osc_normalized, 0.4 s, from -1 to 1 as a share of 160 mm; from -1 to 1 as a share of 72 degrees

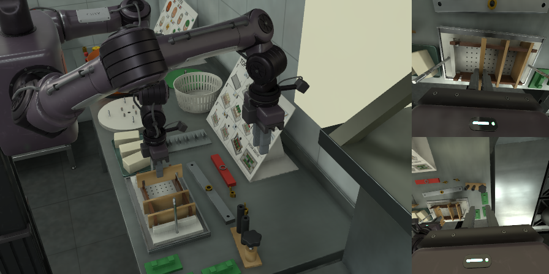R 526 -341 392, 0 1 -100, -1 -100 -1, 24. L 346 -28 123, 0 0 -100, -1 -100 0, 7. Base. Camera 124 -1076 1008, 28 77 -58, 94 -35 -2

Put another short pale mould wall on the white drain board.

[0.000, 0.000, 0.000, 0.000, 0.000, 0.000, 0.57, -0.002, 0.005, -0.020, 0.000, 0.000, 0.000, 1.00, 0.000, 0.000, 0.000]
